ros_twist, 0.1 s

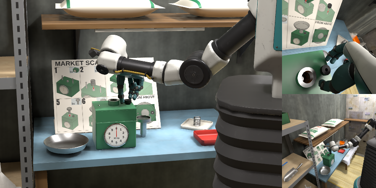R 521 -423 173, 0 0 -100, -31 -95 0, 48, tips 15 15 125, 24 77 125, 7 78 125, -10 40 66, -22 39 59. Base. Camera 62 1148 620, 24 -94 -26, -97 -25 1

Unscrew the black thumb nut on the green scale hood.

twist: {linear: {x: -0.002, y: 0.000, z: -0.013}, angular: {x: 0.00, y: 0.00, z: 0.00}}
gripper: {position: 0.029}
thumb: {thumb_x: 0.000, thumb_y: 0.029, thumb_z: 0.000}
index: {index_x: 0.000, index_y: -0.037, index_z: 0.000}
middle: {middle_x: 0.000, middle_y: -0.041, middle_z: 0.000}
ring: {ring_x: 0.000, ring_y: 0.000, ring_z: 0.000}
little: {little_x: 0.000, little_y: 0.000, little_z: 0.000}
cmd_vel: {linear: {x: 0.000, y: 0.000}, angular: {z: 0.00}}
